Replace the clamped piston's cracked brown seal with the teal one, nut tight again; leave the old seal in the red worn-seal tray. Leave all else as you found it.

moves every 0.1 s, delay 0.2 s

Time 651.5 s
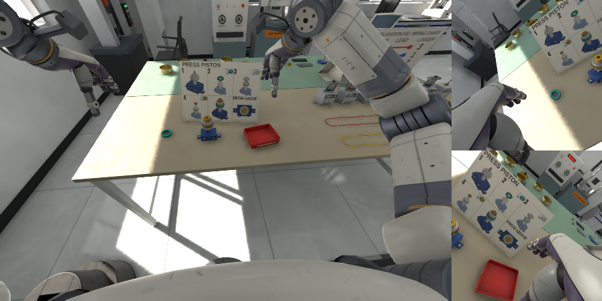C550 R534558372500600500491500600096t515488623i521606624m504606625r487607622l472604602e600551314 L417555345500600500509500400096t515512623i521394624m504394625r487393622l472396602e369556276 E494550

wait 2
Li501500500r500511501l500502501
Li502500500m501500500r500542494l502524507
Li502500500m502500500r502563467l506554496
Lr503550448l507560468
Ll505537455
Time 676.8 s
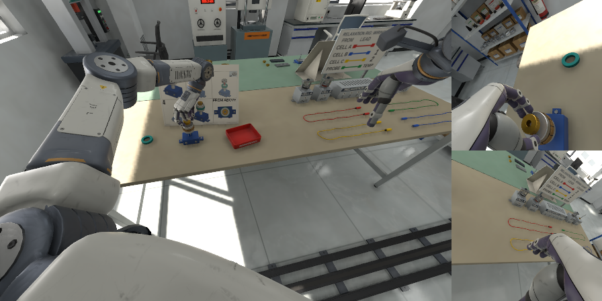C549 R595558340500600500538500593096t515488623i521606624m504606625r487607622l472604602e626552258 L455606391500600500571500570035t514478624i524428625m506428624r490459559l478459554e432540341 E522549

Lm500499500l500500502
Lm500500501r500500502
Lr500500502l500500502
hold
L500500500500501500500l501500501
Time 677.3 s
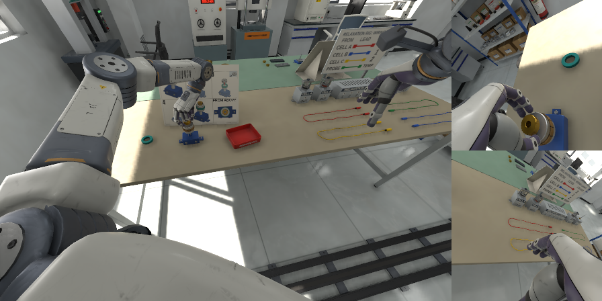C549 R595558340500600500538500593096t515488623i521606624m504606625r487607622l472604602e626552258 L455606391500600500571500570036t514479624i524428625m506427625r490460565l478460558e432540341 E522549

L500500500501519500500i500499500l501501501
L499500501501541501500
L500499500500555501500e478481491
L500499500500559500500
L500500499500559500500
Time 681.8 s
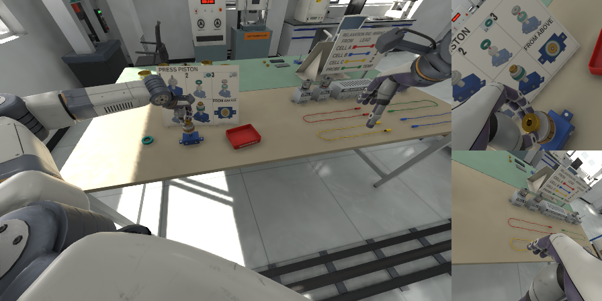C549 R595559340500600500538500593096t515488623i521606624m504606625r487607622l472604602e627552257 L454607390500600499485499401023t515472624i524433625m506435624r490458557l478459552e385549315 E522549

L501499502501441501500t503481494i499509497m500508497l500499499
L501499502501440501500t503483495i499507498m500507498
L501499502501440501500t504486497i499505499m500505499e547501529
L500499502500440501500t504488497i499504499m499504499e547496525
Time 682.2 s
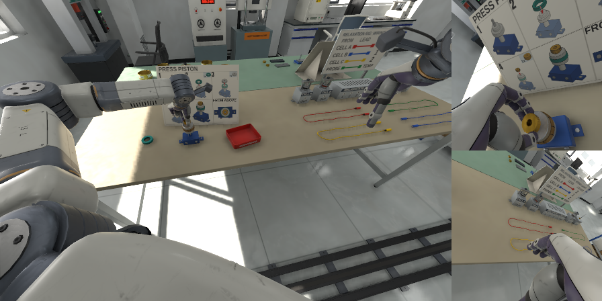C549 R595558340500600500538500593096t515488623i521606624m504606625r487607622l472604602e626552258 L454606390501600499560499420023t514472624i524434625m506436624r490457556l478458551e398547327 E522549

L500500502500440501500t504490498i499503500e548484521
L500500502500440501500t504491498m500503499e546478516
L499499502501440502500t502495499i500502499m500502499e544479512
L498499502501440502500t499500500i500501499m501500500e539486509
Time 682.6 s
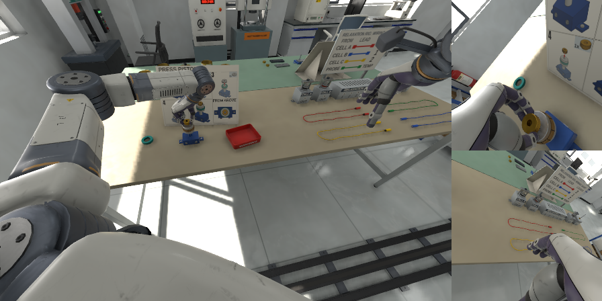C549 R595558340500600500538500593096t515488623i521606624m504606625r487607622l472604602e626552258 L455607390501600499600499491024t514473624i524433625m506435625r490457556l478458551e416546337 E522549

L498499503501450501500t499502500i500499500m500498500e528495506
L498499503501472501500t500504500i500496500m500496500
Lt501505500i500494500m500494500r500501502l500501501
L499499500t501504500i500496500m500494500r500502503l500501503
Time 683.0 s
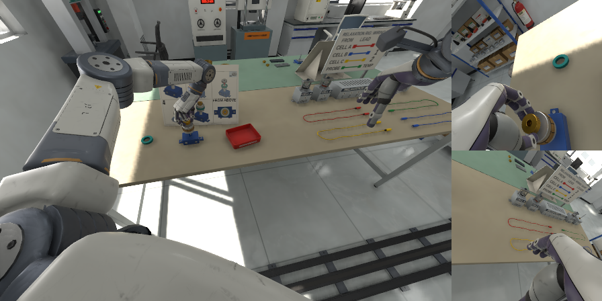C549 R595558340500600500538500593096t515488623i521606624m504606625r487607622l472604602e626552258 L455606390500600500576500565027t513475624i524433625m506434625r490457556l478458551e431540341 E522549

Lt501502500r500503504l501501504
L500500500500502500500m500499500r500501505l501502506
L499500501500520500500t501500500
L499500501500542500500r500500504l500500503
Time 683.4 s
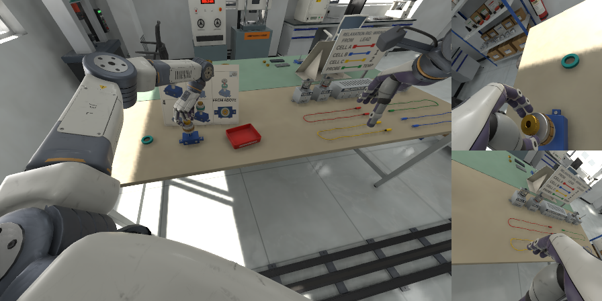C549 R595558340500600500538500593096t515488623i521606624m504606625r487607622l472604602e626552258 L455606391500600500571500570037t514479624i524428625m506427625r490459559l478459553e432540341 E522549

L500499500500556500500r500500502l500500502e476480490
L500499499500559500500r500500502
L500499499500560500500r500500502
L500500500500559500500l501500501
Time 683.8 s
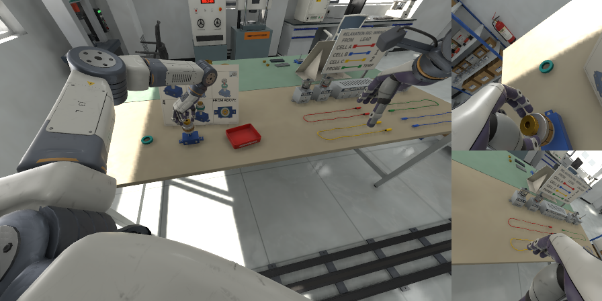C549 R595558340500600500538500593096t515488623i521606624m504606625r487607622l472604602e626552257 L454606391500600500596500529037t515479624i524427625m506427625r490459564l478460558e427536339 E522549

L500501500500558500500e454503480
L500501499500559500500e448516476
L500500500500559500500
L499500500500559500500
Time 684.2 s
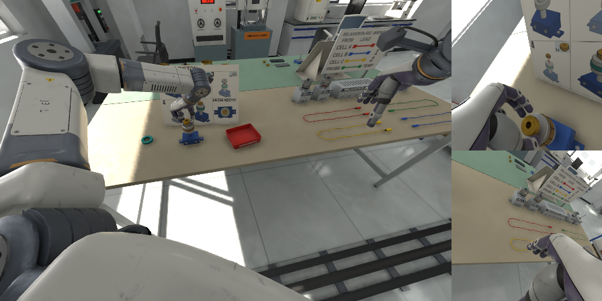C549 R595558340500600500538500593096t515488623i521606624m504606625r487607622l472604602e626552258 L454606391500600500590500457037t515479624i524428625m506427625r490459566l478461560e411533332 E522549

L500499500500557499500e457512467
L500500500500555499500
L499500500500550499500
L499500501500544499500
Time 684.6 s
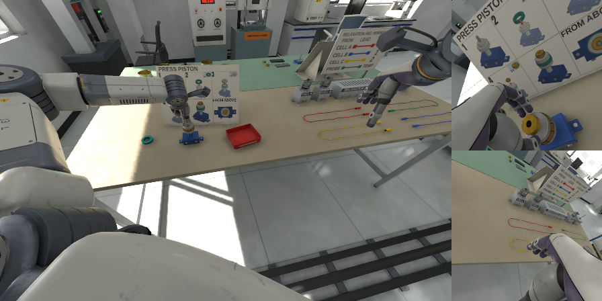C549 R595558340500600500538500593096t515488623i521606624m504606625r487607622l472604602e627552258 L455606391499600499520500402037t515479624i524428625m506427625r490459566l479460560e392539321 E522549

L499500501500540499500
L499500501500539499500e495501494
L499500501499538499500e499503499
L499499502500538499500
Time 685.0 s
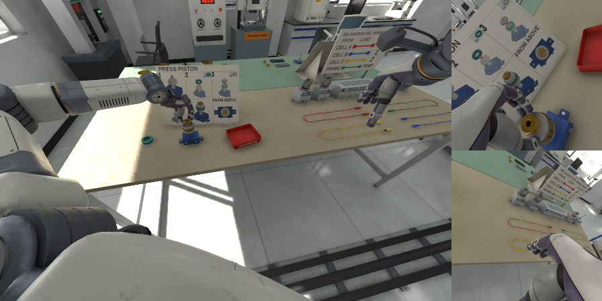C549 R595558340500600500538500593096t515488623i521606624m504606625r487607622l472604602e627552258 L455606390499600500455499410037t515479624i524428625m506427625r490459566l479460560e384543314 E522549

L499500502500540499500e507516511
L500500501500543500500e512520516
L500502500500545500500
L500501500500551500500
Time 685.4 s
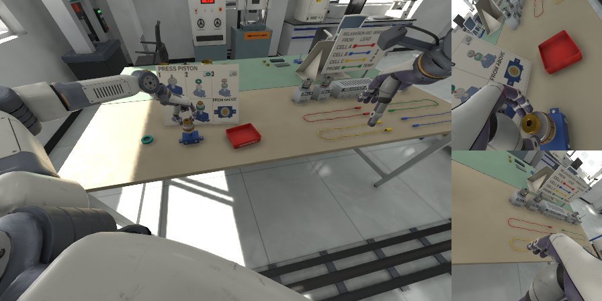C549 R595558340500600500538500593096t515488623i521606624m504606625r487607622l472604602e626552258 L454605391499600500416500446037t515479624i524428625m506427625r490459566l479460560e385546315 E522549

L500500501500557500500t500496500i500503500m500504500
L501500500499560500500
L501500500499560500500t500496500i500504500m500504500
L500500500500560501500t500496500i500503500m500504500e559500533
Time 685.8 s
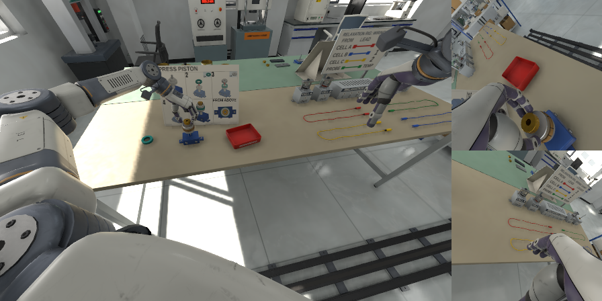C549 R595558340500600500538500593096t515488623i521606624m504606625r487607622l472604602e627552258 L454606391499600501400499503037t515479624i524428625m506427625r490459566l479460560e395551325 E522549

L500500500500552501500t500499500i500501500m500500501
L500499500500513502500t501491498i499503500m500504499r500500499l500500499
L499500500500471502500t502477493i499510498m500510496r500500497l500500497e472499488
L497499500500446501500t503466486i498515495m499515493
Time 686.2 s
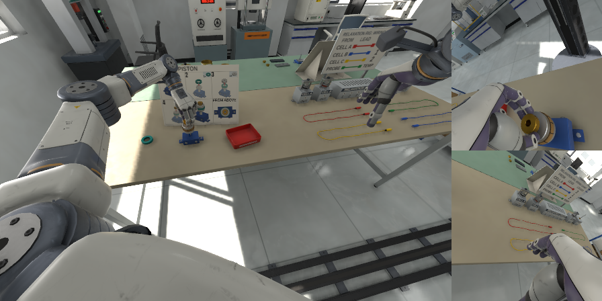C549 R595558340500600500538500593096t515488623i521606624m504606625r487607622l472604602e626552257 L455606391501600500441500581027t515474624i524432625m506432625r490459566l479460560e417553337 E522549

L498499499500440500500t504471489m499512495r500500497l501500497
L499499499500440500500t505473490m500513495r500500497e445496464
L500498500501441500500t505477492i498513496m501512496l501499498
L500499500501444500500t504480494i499511498m500509497r500500497l500500498
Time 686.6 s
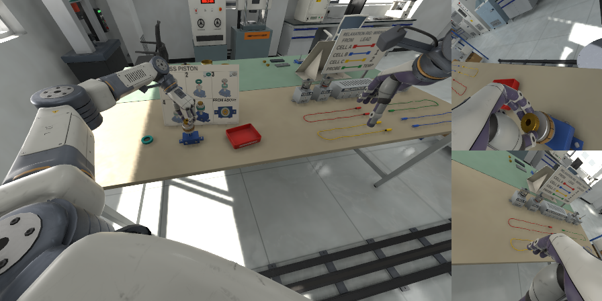C549 R595558340500600500538500593096t515488623i521606624m504606625r487607622l472604602e627552258 L455606391500600500407500537022t514471623i524433625m505434624r490460563l479460557e402553330 E522549

L500499499501450499500t503484496i499508499m500507498l500500498
L500499500501454499500t503490498i499505499m500504499r500499497l500500498
L500499500501456500500t503493499i499504499m500503499r500499497l500499498e487493484
L501499500501457500500t502495499i499503499m500502499l500499498
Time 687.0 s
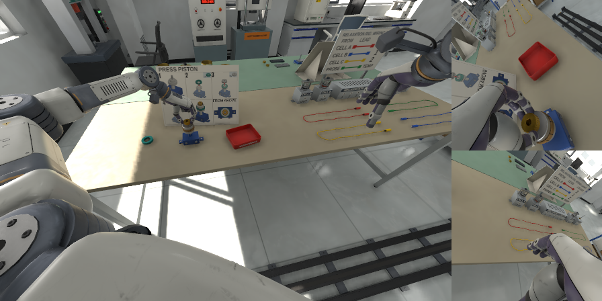C549 R595559340500600500538500593096t515488623i521606624m504606625r487607622l472604602e627552258 L454607391499600499408499462023t515472624i524433625m506434625r490460560l479460554e386551317 E522549

L501500500501458500500t501496499i499503499m500501500r500499499l500499499
L501500500500458500500t502497499i499502499r500499501l500500501
L501499500501458500500t502496499i499503499r500500502l501500502
L501499501501454500500t502493498i499504499m500503499
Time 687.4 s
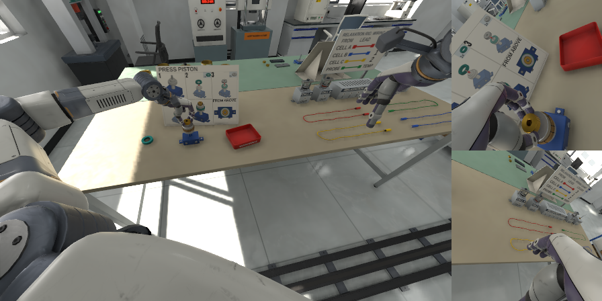C549 R595559340500600500538500593096t515488623i521606624m504606625r487607622l472604602e626552258 L454606391499600500440499420025t515473624i524433625m506434625r490459557l478459552e383549313 E522549

L501499501501448500500t502488497i499506499m500505498r500499500l501500500
L501500501500443500500t502485496i499507498m500506498r500499498l500500499e531495530
L501499501500441500500t503483496i499507498l500499498
L500499501500440501500t503484496r499499498e544496534
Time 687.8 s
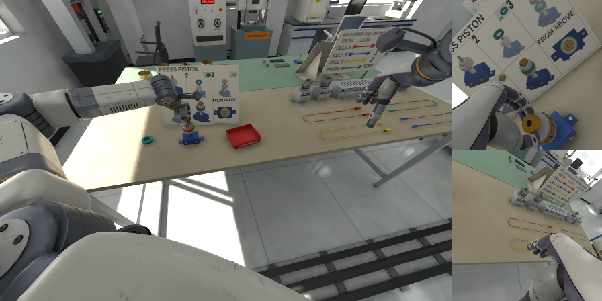C549 R595559340500600500538500593096t515488623i521606624m504606625r487607622l472604602e627552258 L454606391500600500498500400025t516474624i524433625m506435625r490459559l479459553e388549318 E522549

L500499501500440501500
L500499502500440501500t504486497i499505499m500504499e547500528
L500500501499440500500t504487497i499504499m500503499e547494524
L500500501499440500500t504488497m500502499r500500499e546483519
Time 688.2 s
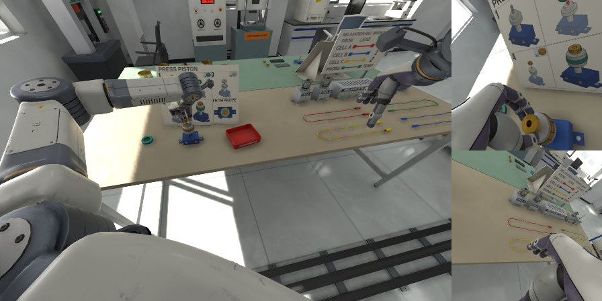C549 R595558340500600500538500593096t515488623i521606624m504606625r487607622l472604602e626552258 L454606391501600501578500438024t515474624i524434625m506436625r490457557l478458551e403548331 E522549

L500500501499440501500t504491498i500502499e548477516
L500500501499440501500t502496499i500501500m500501500e545480512
L499499501499440500500t500501500i500501500m500501500r500500501e537489508
L499499502500455499500t500503500i500498500m500498500
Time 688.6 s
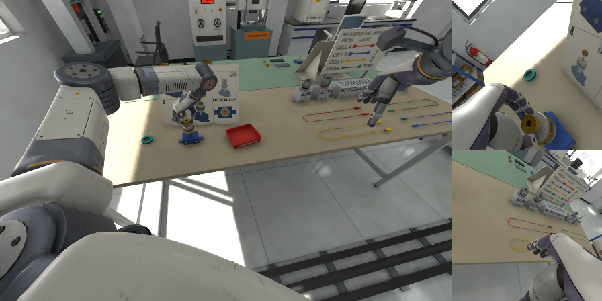C549 R595558340500600500538500593096t515488623i521606624m504606625r487607622l472604602e626552258 L455606390500600501599500516024t515474624i523434625m506435625r490457556l478458551e422542339 E522549

L499499501500477499500t500504500i500496500m500496500e511500503
Lt501505500i500494500m500494500r500501502l500501502
Lt501503500m500494500r500502503l500502503
L501500500m500497500r500501503l501503504
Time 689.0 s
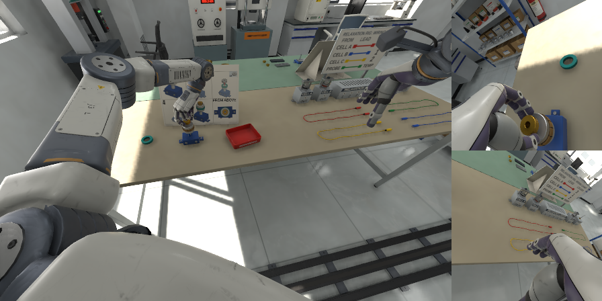C549 R595558340500600500538500593096t515488623i521606624m504606625r487607622l472604602e627552257 L454606391500600501571500570030t514477624i524432625m506432625r490457557l478458551e432540341 E522549

L501500500500505500500r500503504l501502503
L500501500500524500500r500502504l501501503
L499500500499544500500l500500502
L500499500499555500500t500499500r500500502l500500502e478482491
